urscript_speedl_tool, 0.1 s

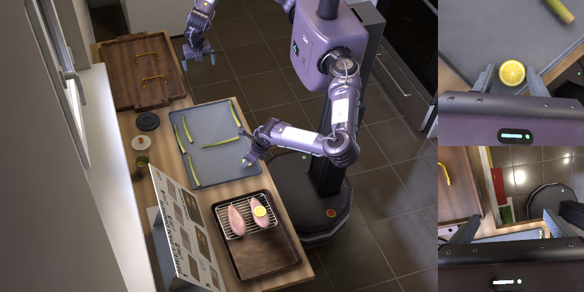R -96 1439 1621, 6 98 17, 97 -9 21, 110. L 101 1573 1205, -31 94 18, 51 0 86, 54. Base. Camera 1592, -1 78 63, 100 1 0

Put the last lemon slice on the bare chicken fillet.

speedl(in_tool([0.000, 0.000, 0.000, 0.00, 0.00, 0.00]), a=5) # right
rq_move(0) # right
speedl(in_tool([0.000, 0.000, 0.000, 0.00, 0.00, 0.00]), a=5) # left
rq_move(164) # left
set_base([0.000, 0.000, 0.00])
